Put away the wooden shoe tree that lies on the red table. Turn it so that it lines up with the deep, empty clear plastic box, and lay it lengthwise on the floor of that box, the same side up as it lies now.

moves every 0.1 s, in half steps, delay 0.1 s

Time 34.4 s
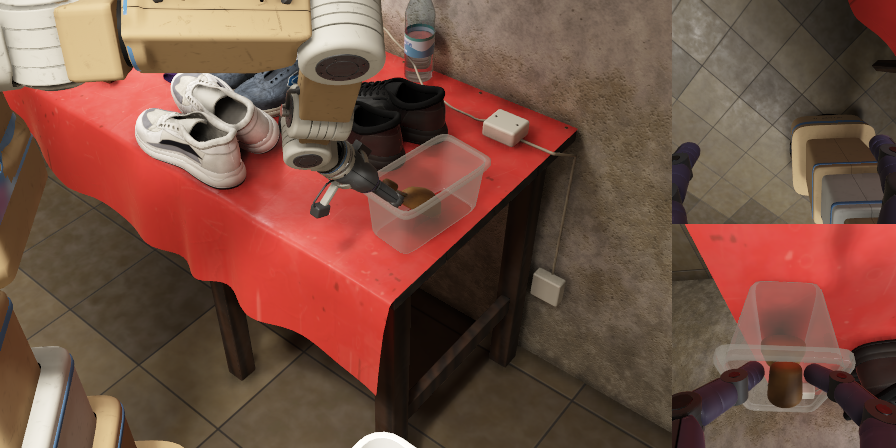C542 R510711498545580540434500575030t500477646i500523647e495606440 L274664557500600500600500507126t500575646i500426647e269604495

R508502506478500526500
R509504505478500526500
R508504506476500525500
R508504506476502525500
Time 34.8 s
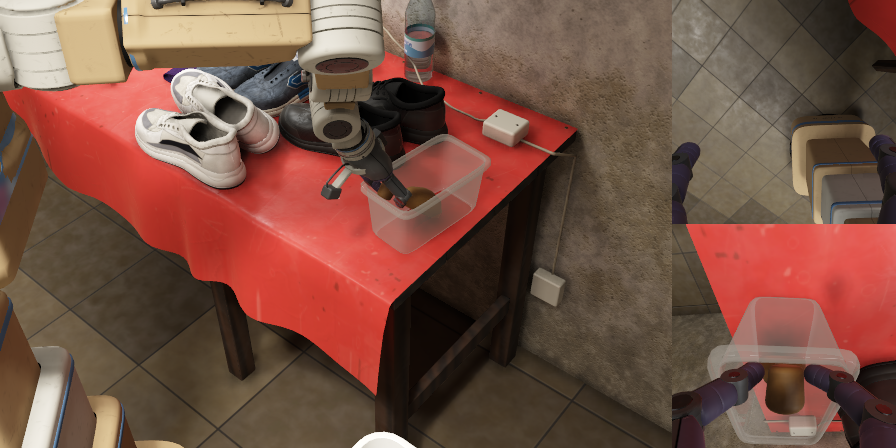C542 R511713499531591528434500575030t500477646i500523647e495606441 L274664557500600500600500507126t500575646i500426647e269604495

R507504508476500527500
R504502505481500521500
hold
hold
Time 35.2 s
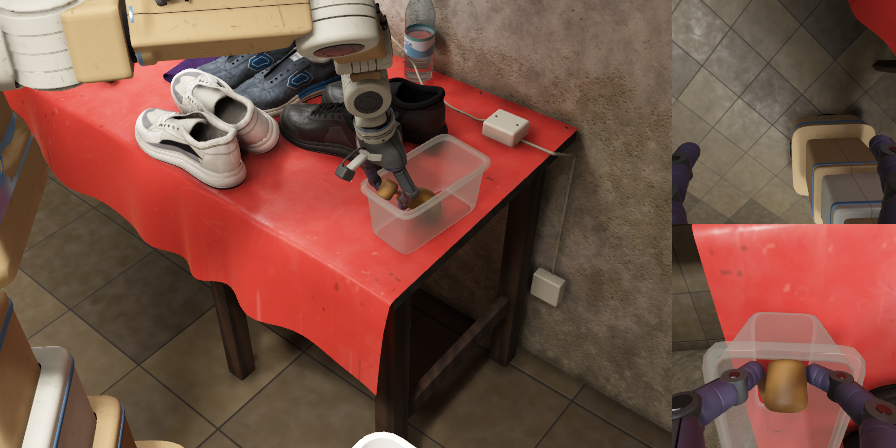C542 R512714500516598514434500575030t500477646i500523647e493606450 L274664557500600500600500507126t500575646i500426647e269604495

hold
R498496496500500500500
R498496499
hold
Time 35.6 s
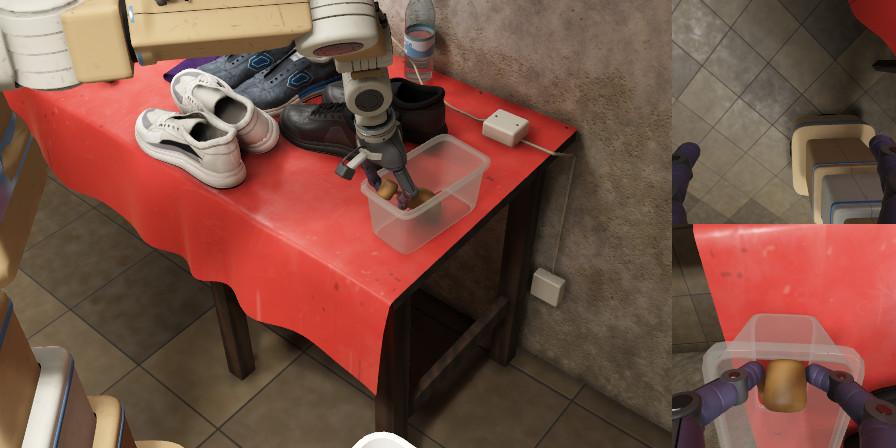C542 R512714500516598514434500575030t500477646i500523647e493607451 L274664557500600500600500507126t500575646i500426647e269604495

R498498499t500505500i500495500
R500500497498500503500
R501502498496500505500t500505500i500495500
R502502501496500505500t500505500i500495500
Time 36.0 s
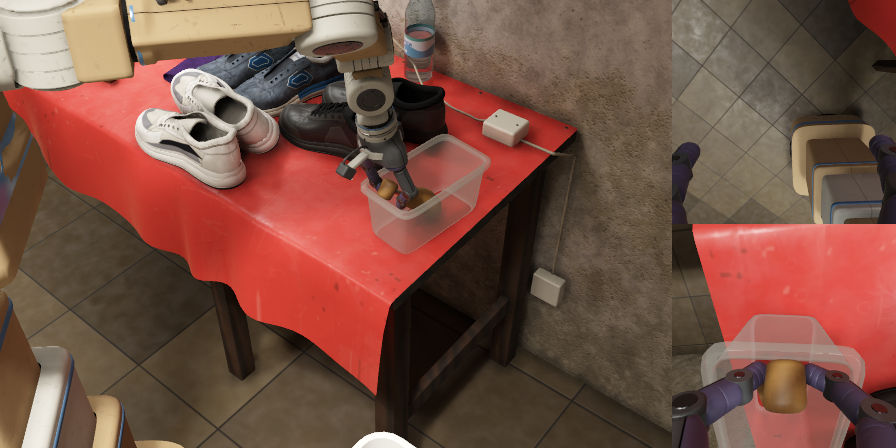C542 R512715500514598513434500575022t500481646i500519647e493607452 L274664557500600500600500507126t500575646i500426647e269604495

R500502500498500503500t500505500i500495500
R500502500498500503500t500505500i500495500
R500502500495500504500t500505500i500495500
R500500500495500504500t500505500i500495500
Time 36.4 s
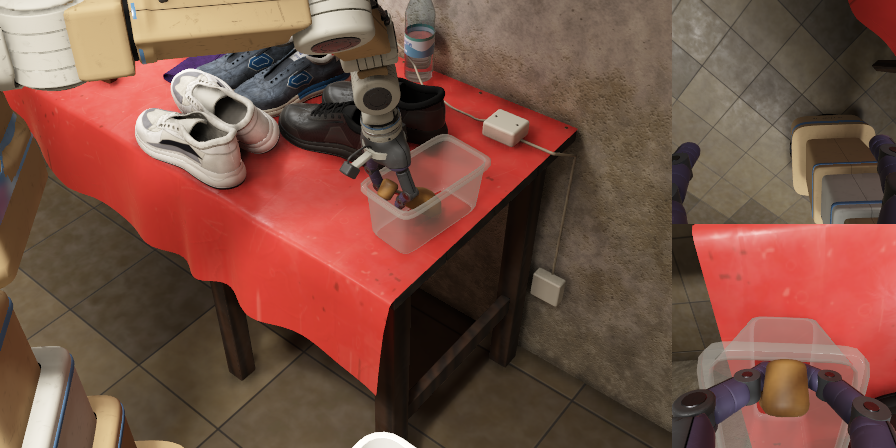C542 R513716500511599510434500575011t500487646i500514647e492607454 L274664557500600500600500507126t500575646i500426647e269604495

R500498500496500505500t500505500i500495500
R500498500496500505500t500505500i500495500
R500498500496500505500t500504500i500495500
R500498500498500503500t500501499i500498499
